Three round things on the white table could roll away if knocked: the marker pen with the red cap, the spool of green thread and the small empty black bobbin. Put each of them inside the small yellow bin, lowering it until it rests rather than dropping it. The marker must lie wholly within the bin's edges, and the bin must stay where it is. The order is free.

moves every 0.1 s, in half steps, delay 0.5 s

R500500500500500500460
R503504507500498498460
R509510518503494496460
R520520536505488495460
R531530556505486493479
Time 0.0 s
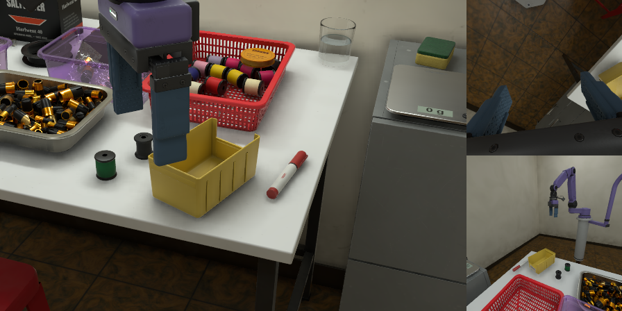C532 R484574375500600500452500588094e448480331

R538538572506484491500
R545544579508482491500
R546546583510480492500
R546546587512480490500
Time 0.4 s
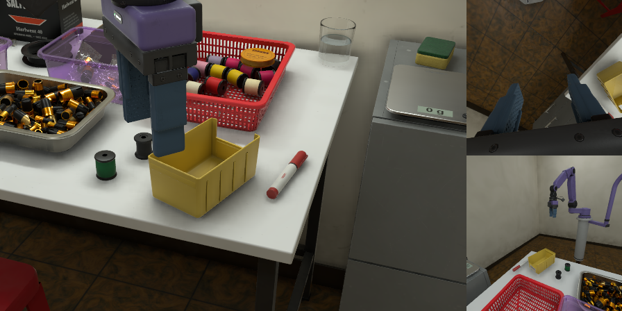C532 R486577380503600502448499585054e450481335

R546546587512480490500
R546544585512478490500
R546544585512478490500
R546546587514478490500
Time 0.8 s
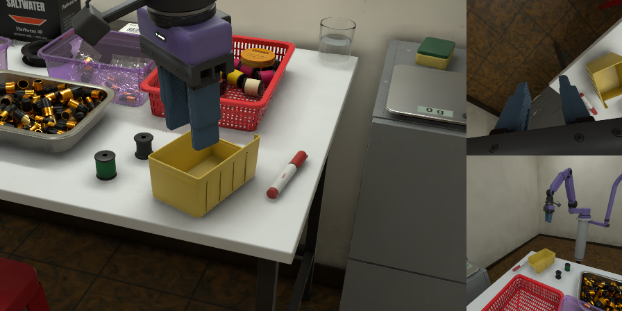C532 R494585394507599507439499579040e457486346

R546546587514478492500
R544544587512480492500
R544544585511482494500
R544548585511484494500
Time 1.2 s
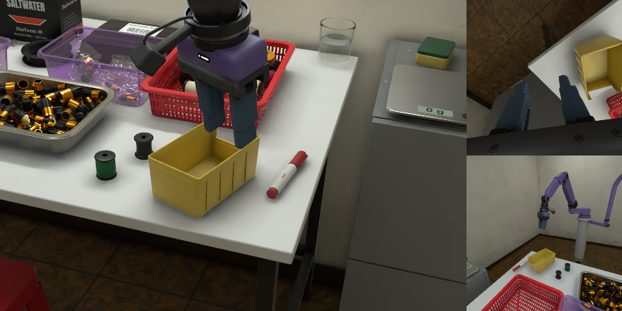C532 R504595413512598517426498568040e465496360

R541556578511486494500
R534566571509488495500
R527568555507492497500
R517564542504496499500
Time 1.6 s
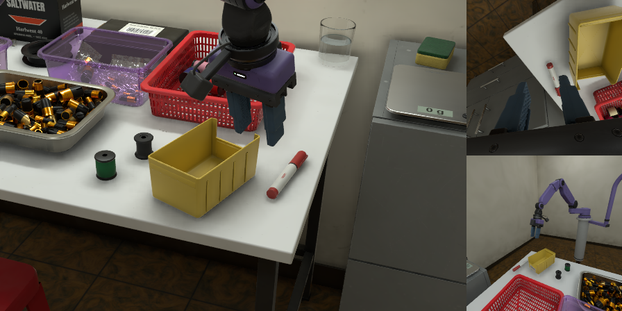C532 R514605433514595527416497555040e473509372

R512550526
R507532516
R505518507
hold
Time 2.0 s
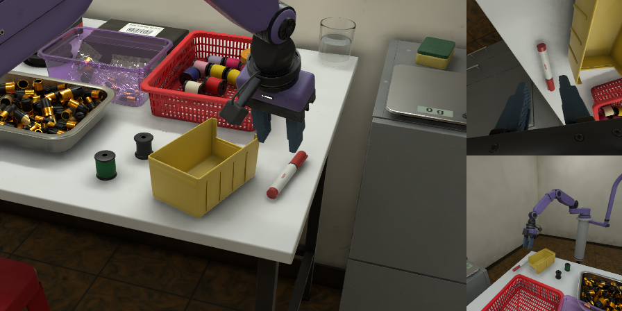C532 R523619449514593534411496546040e479529383

hold
hold
R501510504
R503522509
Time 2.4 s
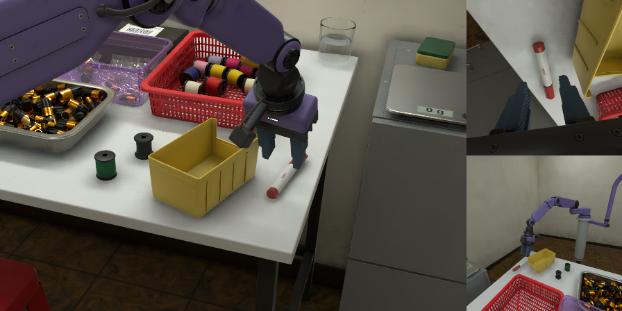C532 R525629454514592536411496545040e480543388

R504534513
R505540515
R503538515
R504530511
R505518507
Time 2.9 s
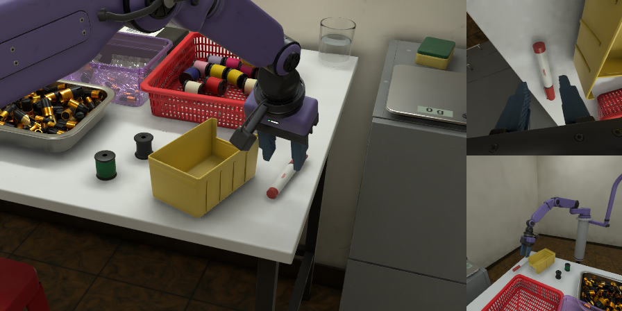C532 R525631455514592536411496545040e480546389

R501510504
R500506502
hold
hold
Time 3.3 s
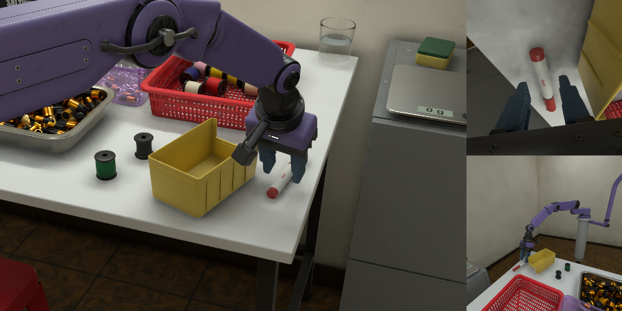C532 R526639458514592536411496545040e479557391

R502500498500500500460
hold
R500500500
hold
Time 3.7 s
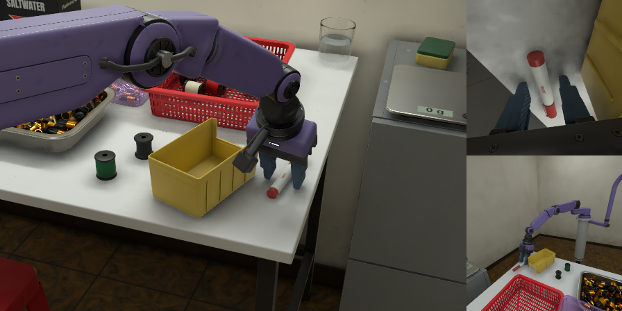C532 R526641459514592536411496545040e479559392

hold
hold
hold
hold
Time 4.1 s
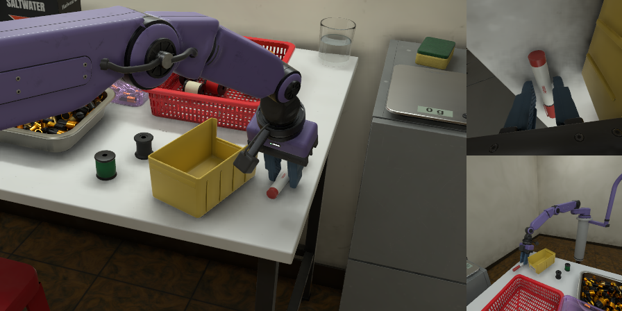C532 R527641459514592536411496545016e479560392

R500488500
R500472500
R500448500e503458492
R498428500
R492412497
R481410495
R453434488498504500500
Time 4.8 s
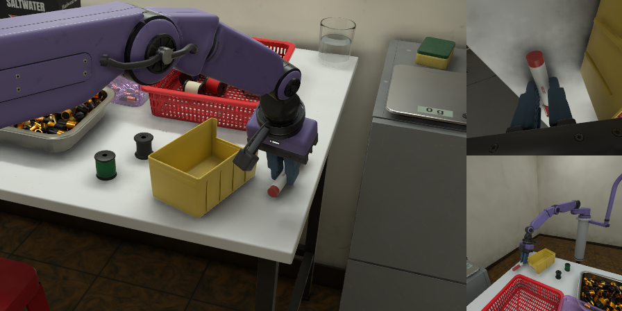C532 R527638459514592536411496545016e479556392

R425460479498510500500
R411486474498512498500
R413506473498514498500
R423516476498514500500
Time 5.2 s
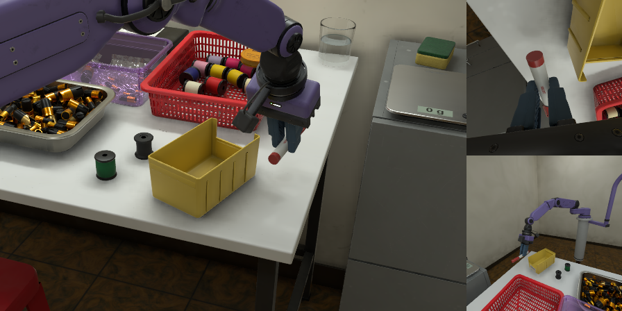C532 R525620458514592536411496545016e479540389

R436514481498512500500
R455510488498512498500
R475506492498510498500
R489502496
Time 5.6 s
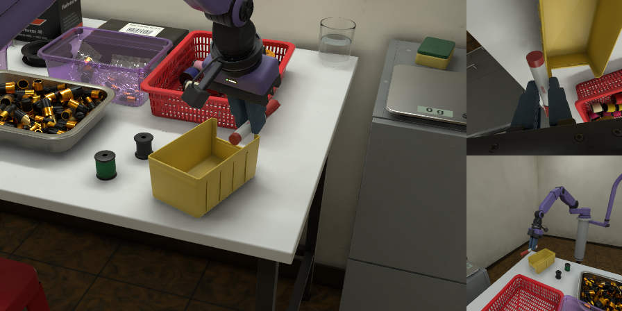C532 R506615453519592534415498553016e469522387

hold
hold
hold
R502512500
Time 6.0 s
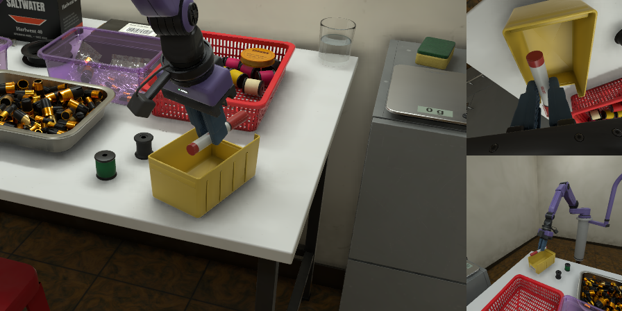C532 R497618450523592531420500559016e464518388

R500526500e504522503
R500540500
R500552498
R500554498
R500550500
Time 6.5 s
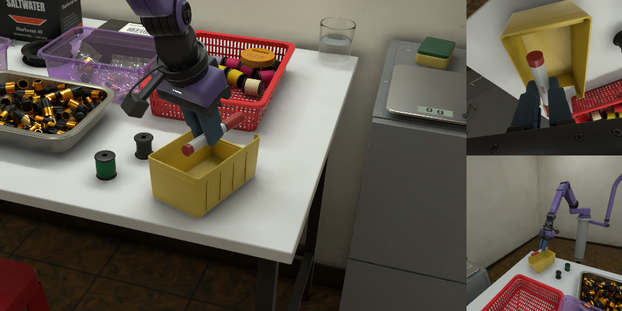C532 R496618450523592531420500560016e462518389

R500544500
R498538498
R500528500
R500522500
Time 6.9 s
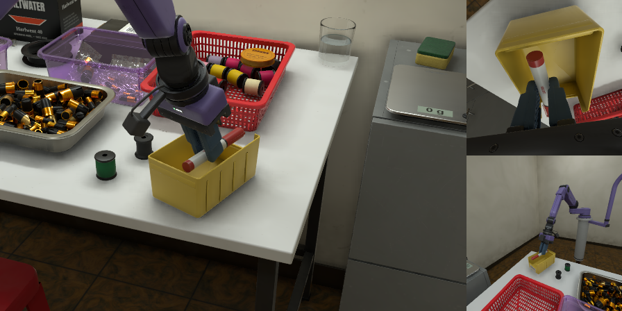C532 R496628450523592531420500560016e464526392

R500516500
R500508500
hold
hold
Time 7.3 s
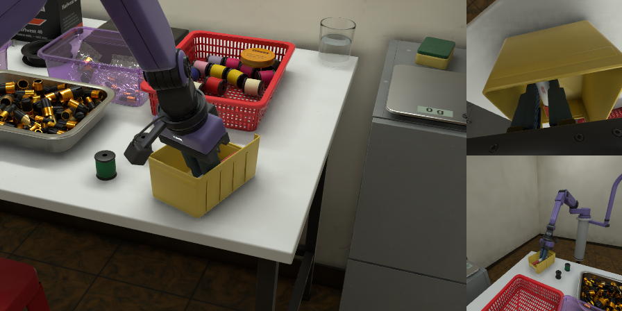C532 R496637450523592531420500560016e465533394

R500502500500500500510
R500502500500500500506
hold
R500502500
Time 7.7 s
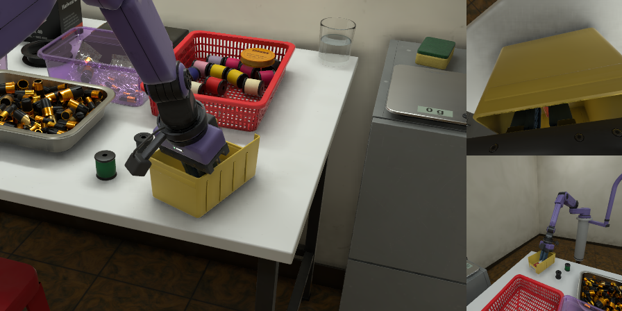C532 R496640450523592531420500560016e465535394

hold
hold
hold
hold
R500488500
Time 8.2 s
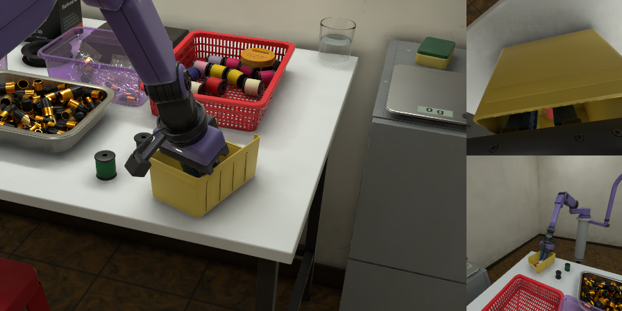C532 R496640450523592531420500560022e465535394

R500470500
R500444500
R498422500
R490410508498494502500
R478412521493484503538
R457436539489464506500e480480497
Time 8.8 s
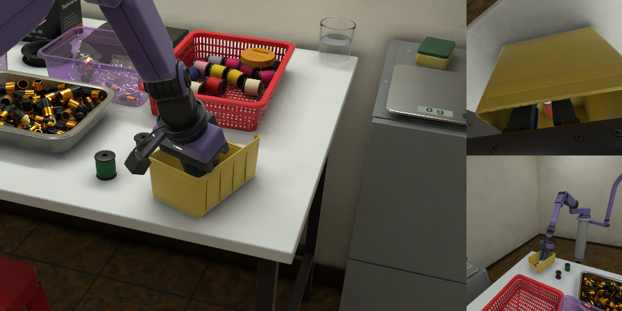C532 R496637450523592531420500560022e465532393

R435464556484444507500e481514517
R423486566479428506500
R419500569477422506500
R428522562477428502500
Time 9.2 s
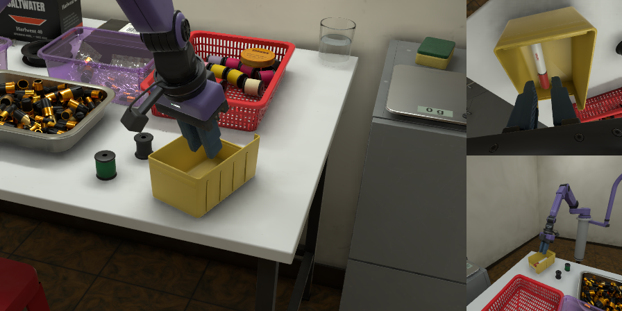C532 R493618452521593530417500556022e462519390

R439542556480438499500
R461556540488462498500
R479562525496484499500
R494550513
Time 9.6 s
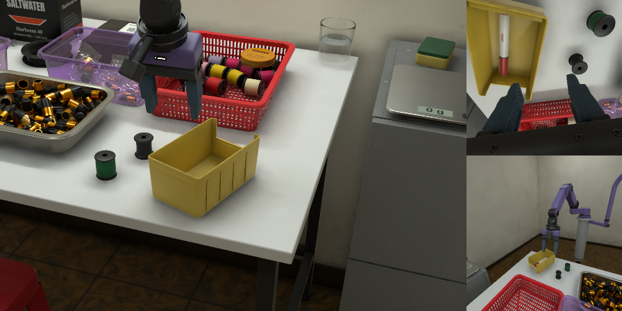C532 R477614466502598521400500508060e457525398

R497530506
R502514500
hold
hold
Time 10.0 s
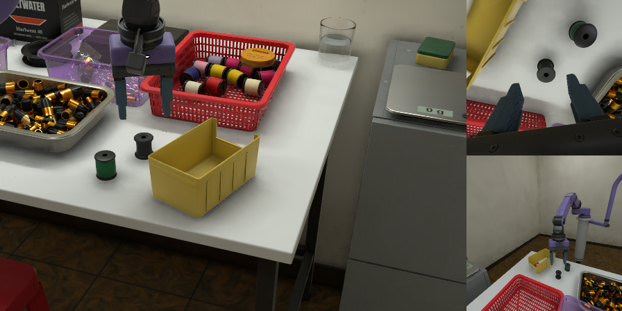C532 R468624475497599511403500477060e452539408

hold
R500510502
R499522504
R499532504
